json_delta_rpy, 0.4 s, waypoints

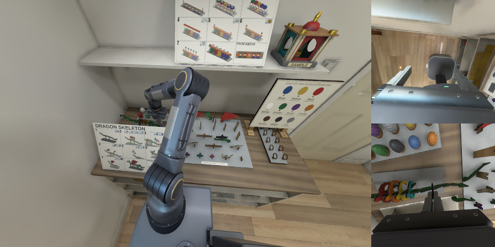R 186 -605 144, -1 0 -100, -99 12 1, 3. L 409 175 323, 0 0 -100, 0 -100 0, 110. Base. Head -86 49. Camera -23 -79 762, 5 -65 -76, -100 -7 0

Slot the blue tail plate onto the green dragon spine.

{"right": {"position": {"x": 0.7, "y": 0.2, "z": -1.8}, "rotation": {"roll": 0.1, "pitch": -0.5, "yaw": 0.5}, "grip": 0.00}, "left": {"position": {"x": 0.0, "y": -0.2, "z": 0.1}, "rotation": {"roll": 0.0, "pitch": -0.1, "yaw": 0.0}}, "base": {"forward": -0.1, "left": 0.0, "turn_left": 0.0}, "head": {"pan": 0.1, "tilt": 0.0}}
